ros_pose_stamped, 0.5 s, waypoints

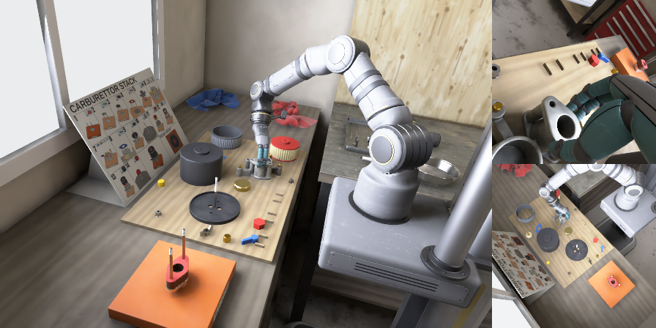R 402 -185 889, 0 0 -100, -29 96 0, 35, tips 13 15 104, 20 63 105, 5 61 105. Base. Camera 209 779 1430, 21 -84 -49, -95 -29 9
pose: {position: {x: 0.4018, y: -0.1851, z: 0.8892}, orientation: {x: -0.144, y: 0.990, z: 0.000, w: 0.002}}
gripper: {position: 0.0345}
thumb: {thumb_x: 0.0127, thumb_y: 0.0149, thumb_z: 0.1045}
index: {index_x: 0.0196, index_y: 0.0628, index_z: 0.1053}
middle: {middle_x: 0.0049, middle_y: 0.0613, middle_z: 0.1051}
base: {forward: 0.0000, left: 0.0000, turn_left: 0.000}

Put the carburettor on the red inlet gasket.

pose: {position: {x: 0.4053, y: -0.1466, z: 0.9430}, orientation: {x: -0.064, y: 0.998, z: 0.000, w: 0.002}}
gripper: {position: 0.0200}
thumb: {thumb_x: 0.0157, thumb_y: 0.0479, thumb_z: 0.0934}
index: {index_x: 0.0179, index_y: 0.0457, index_z: 0.1013}
middle: {middle_x: 0.0047, middle_y: 0.0443, middle_z: 0.0991}
base: {forward: 0.0001, left: 0.0001, turn_left: 0.001}
